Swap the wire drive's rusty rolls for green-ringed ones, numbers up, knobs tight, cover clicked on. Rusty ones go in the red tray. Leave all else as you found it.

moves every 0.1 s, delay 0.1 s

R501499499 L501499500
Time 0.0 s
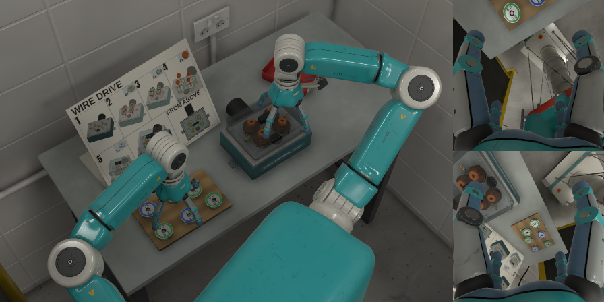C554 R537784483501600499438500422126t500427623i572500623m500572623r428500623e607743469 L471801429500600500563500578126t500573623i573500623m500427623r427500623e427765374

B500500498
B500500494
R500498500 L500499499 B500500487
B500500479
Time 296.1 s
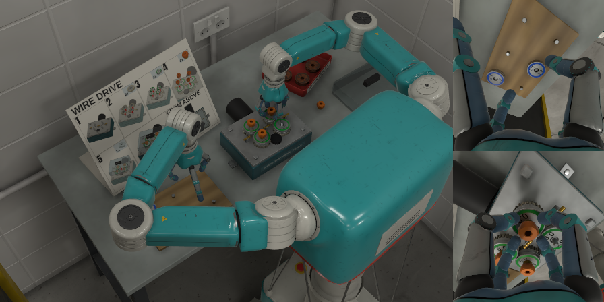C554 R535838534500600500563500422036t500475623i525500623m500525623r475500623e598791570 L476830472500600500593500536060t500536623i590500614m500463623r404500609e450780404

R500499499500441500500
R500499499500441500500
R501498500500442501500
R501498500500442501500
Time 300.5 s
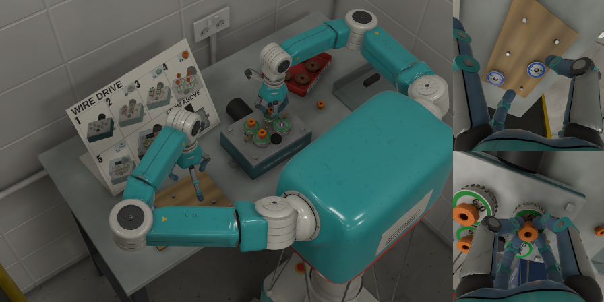C554 R535838534500600500600500496020t500483622i516500623m500517623r483500623e598791570 L476830472500600500593500536060t500536623i590500614m500463623r404500609e450780404

R500498499500559500500
R500498499500559500500
R500498499500559500500
R500498499500559500500
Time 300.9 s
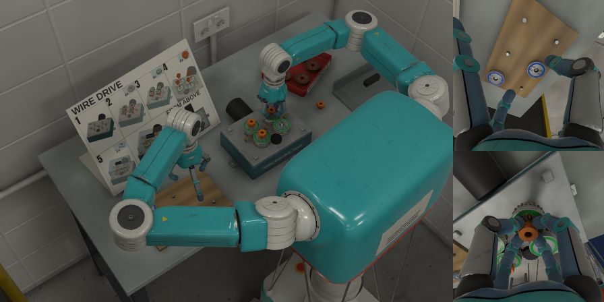C554 R535838534500600500561500421020t500483622i517500623m500517623r483500623e598791570 L476830472500600500593500536060t500536623i590500614m500463623r404500609e450780404

R500498499500559500500
R500498499500559500500
R500498499500559500500e501506500
R500498499500559500500
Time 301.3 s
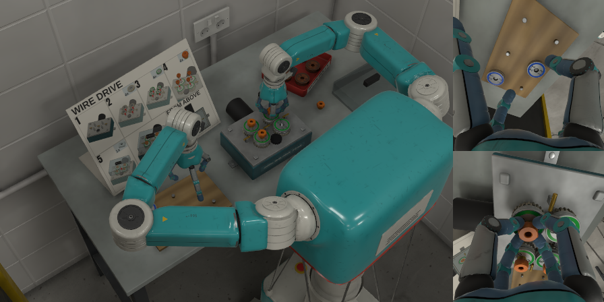C554 R535838534500600500479500402020t500483622i517500623m500517623r483500623e598792569 L476830472500600500593500536060t500536623i590500614m500463623r404500609e450780404

R500498499500555500500
R500498499500535500500
R501498499500513500500
hold
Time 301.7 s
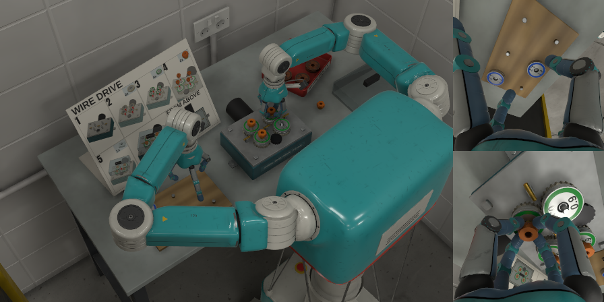C554 R535838533500600500433500426020t500483622i516500623m500517623r483500623e598794569 L476830472500600500593500536060t500536623i590500614m500463623r404500609e450780404

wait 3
R500498500500499500500t500511495i484500492m500484492r516500492
R500498500500496500500t500499500i499500500m500499500r501500500
R501498499500488500500t500498500i501500500m500501500r499500500
R501498500500477500500t500498500i502500500m500502500r498500500
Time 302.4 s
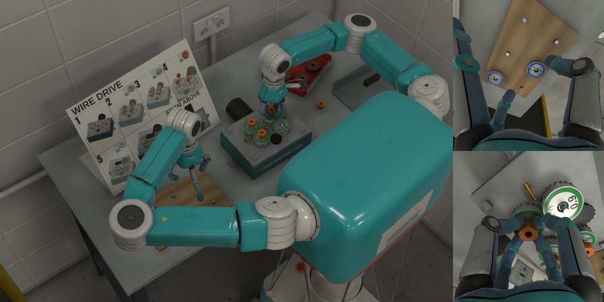C554 R535838533500600500436500423023t500481623i518500623m500518623r482500623e598793569 L476830472500600500593500536060t500536623i590500614m500463623r404500609e450780404

R500498500500462500500t500497499i503500499m500503499r497500499
R500499499500448501500t500496500i506500500m500506500r495500500
R501499499500442501500i506500500
R501499500500442500500t500497500i504500500
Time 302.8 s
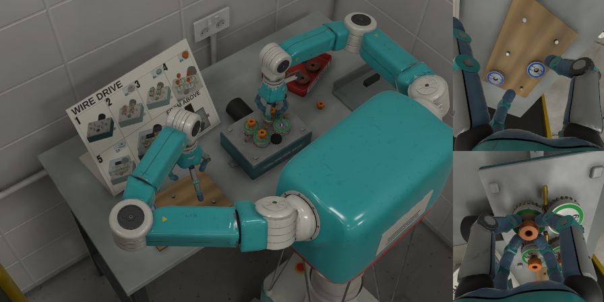C554 R535838533500600500493500400031t500478622i522500623m500522623r478500623e598792570 L476830472500600500593500536060t500536623i590500614m500463623r404500609e450780404

R501498500501442500500t500498501
R501498499501441500500r499500500
R501498499500441500500
R500499500500442500500
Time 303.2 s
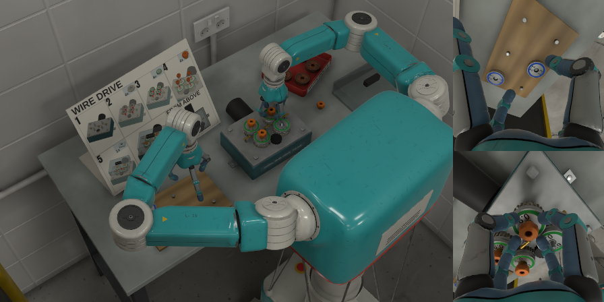C554 R535838533500600500571500430036t500475623i525500623m500525623r476500623e598791570 L476830472500600500593500536060t500536623i590500614m500463623r404500609e450780404

R500499500500441501500
R501498499500441501500
R501498499500440500500
R500498499500441500500
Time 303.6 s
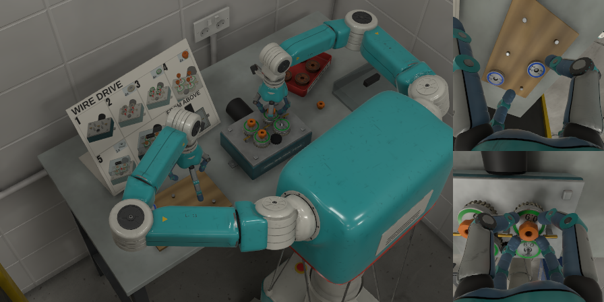C554 R535838534500600500600500509036t500475624i525500623m500525623r475500623e598790570 L476830472500600500593500536060t500536623i590500614m500463623r404500609e450780404

R500499499500441500500
R501499500500441500500
R501498500500441500500
R501498500500441500500
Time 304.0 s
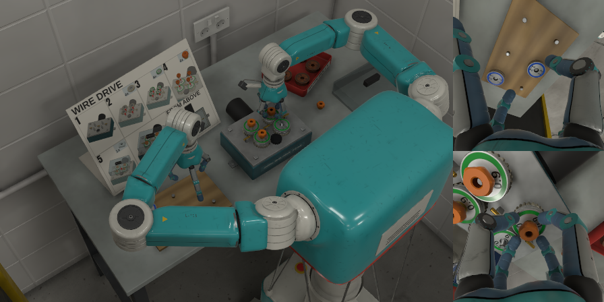C554 R535838534500600500557500582036t500475624i525500623m500525623r475500623e598789570 L476830472500600500593500536060t500536623i590500614m500463623r404500609e450780404

R501499499500441501500
R500499499500442501500
R500499499500442500500
R500498499500441500500
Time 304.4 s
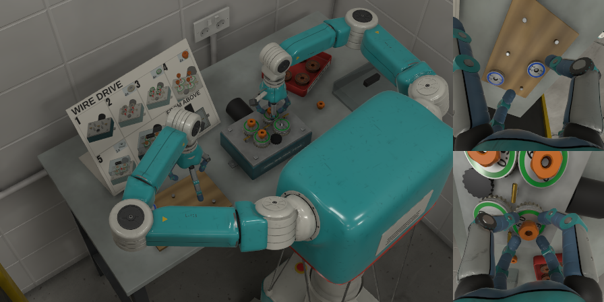C554 R535838534500600500474500597036t500475624i525500623m500525623r475500623e598789570 L476830472500600500593500536060t500536623i590500614m500463623r404500609e450780404

R501498499500441500500
R501498500500441500500
R501499500500441500500
R500499499500441501500
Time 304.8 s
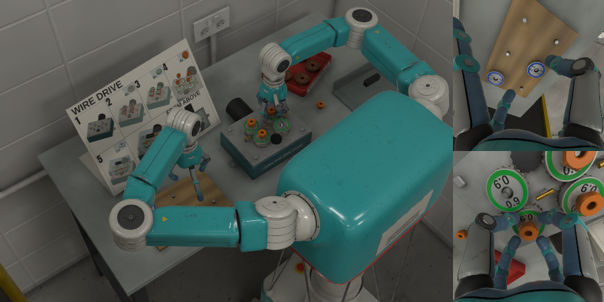C554 R535838534501600500409501542036t500475624i525500623m500525623r475500623e598788570 L476830472500600500593500536060t500536623i590500614m500463623r404500609e450780404

R500498499500441501500
R501498500501445500500
R501499500501466500500
R500499499500487500500
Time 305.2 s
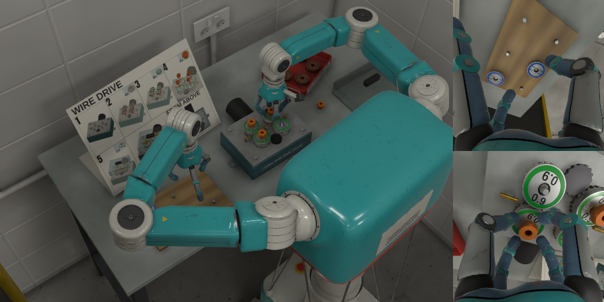C554 R535838534500600500407500464036t500475624i525500623m500525623r475500623e598788570 L476830472500600500593500536060t500536623i590500614m500463623r404500609e450780404

hold
hold
R501499499500501500500t500505500i496500500m500495500r504500500
R501499499500504500500t500506500m500494500r505500500
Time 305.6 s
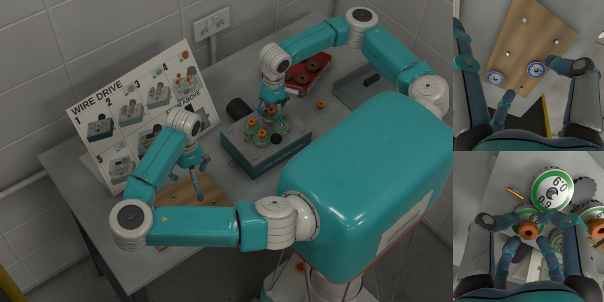C554 R535838534500600500409500460036t500475624i525500623m500525623r476500623e598788570 L476830472500600500593500536060t500536623i590500614m500463623r404500609e450780404

R501499500500512500500t500506500i495500500m500494500r505500500
R500499500500523500500t500506500i495500500m500494500r505500500
R500499499500539500500t500506500i495500500m500494500r505500500
R501499499500551500500t500501499i495500500m500499499r505500500
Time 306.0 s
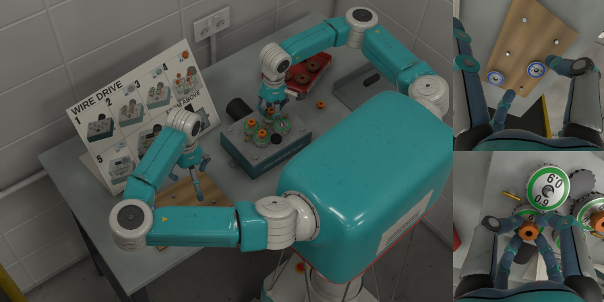C554 R535838534500600500401500484024t500481624i520500623m500519624r481500623e598788570 L476830472500600500593500536060t500536623i590500614m500463623r404500609e450780404

R501499499500557500500t500506497i495500498m500492497r506500498
R500499499500559500500t500515492i484500491m500480489r518500490
R500499499500559500500t500522487i473500483m500470481r528500481
R500498499500559500500t500524485i471500480m500468477r531500478
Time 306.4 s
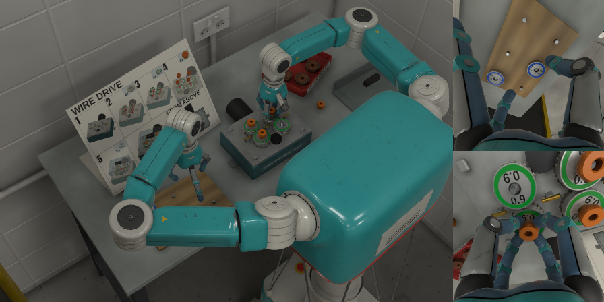C554 R535838534500600500422500562021t500483623i517500623m500517623r483500623e598789570 L476830472500600500593500536060t500536623i590500614m500463623r404500609e450780404

R500498499500560500500i472500481m500469478r530500479
R500498499500560500500t500523486
R500497499500559500500m500469479
R500497499500559500500
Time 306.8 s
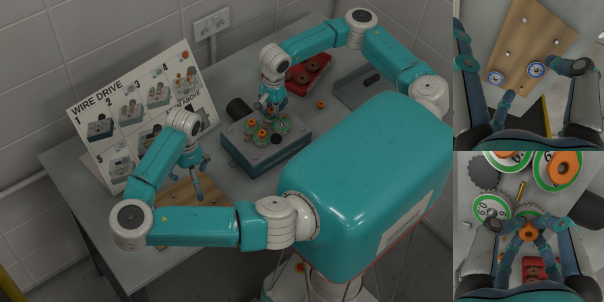C554 R535838534501600500498500600020t500484623i517500622m500517623r484500623e598789570 L476830472500600500593500536060t500536623i590500614m500463623r404500609e450780404

R500498500500559500500
R500498500500559500500
R501497499500559500500
R501497499501560500500e500503500
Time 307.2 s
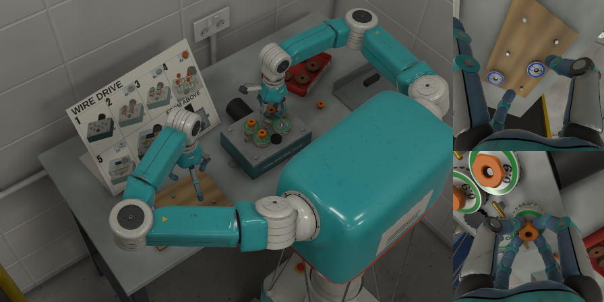C554 R535838534500600499575500566020t500484623i517500622m500517623r484500623e598790570 L476830472500600500593500536060t500536623i590500614m500463623r404500609e450780404

R501498500500559500500
R501497500500558500500
R501497499500559500500
R501498499500560500500
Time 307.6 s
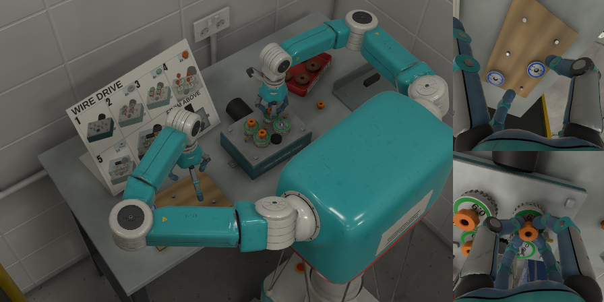C554 R535838534500600500599500486020t500484623i517500622m500517623r484500623e598791570 L476830472500600500593500536060t500536623i590500614m500463623r404500609e450780404

R501498499500559500500
R501497499500559499500
R501497499500559499500
R501498499500558500500
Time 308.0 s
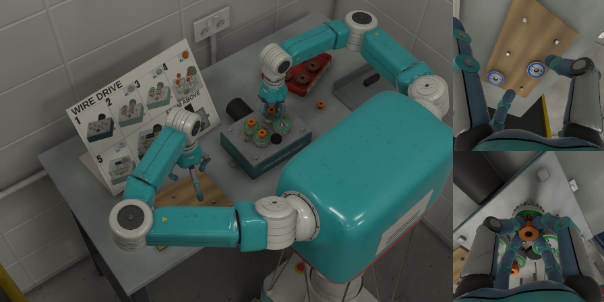C554 R535838534500600500554500416020t500484623i517500622m500517623r484500623e598791570 L475830472500600500593500536060t500536623i590500614m500463623r404500609e450780404

R501498499500485500500
hold
hold
hold
